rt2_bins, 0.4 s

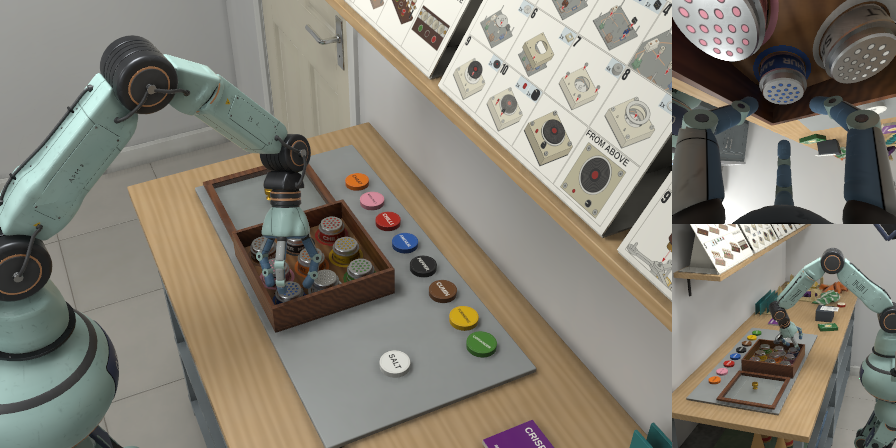R 454 -46 957, -24 -47 -85, 54 -79 29, 67, tips 0 -41 147, 36 21 147, -36 21 147. Base. Camera 123 -1206 2052, 28 73 -62, 92 -39 -5

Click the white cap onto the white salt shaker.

0 154 84 147 159 128 156 136 128 128 128 128 128 128 128 128 128 128 128 128
